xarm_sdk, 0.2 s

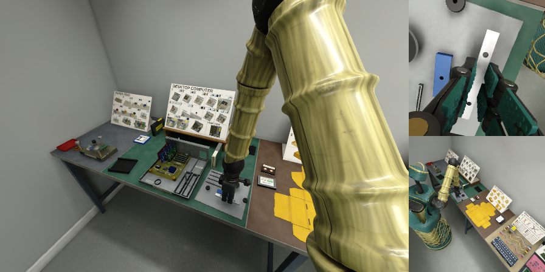R 535 -201 67, 0 0 -100, -83 56 0, 13. Base. Head -10 35. Camera 137 -16 726, 81 -14 -57, -17 -98 0
arm.set_servo_cartesian([535.0, -200.8, 67.1, -179.8, 0.1, -124.1])
arm.set_gripper_position(99)
base.move(0.0, 0.0, 0.0)
head.move(-10.0, 35.1)

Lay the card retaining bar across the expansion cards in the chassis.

arm.set_servo_cartesian([563.7, -183.8, 103.3, -179.8, 0.2, -111.7])
arm.set_gripper_position(26)
head.move(-9.9, 35.0)
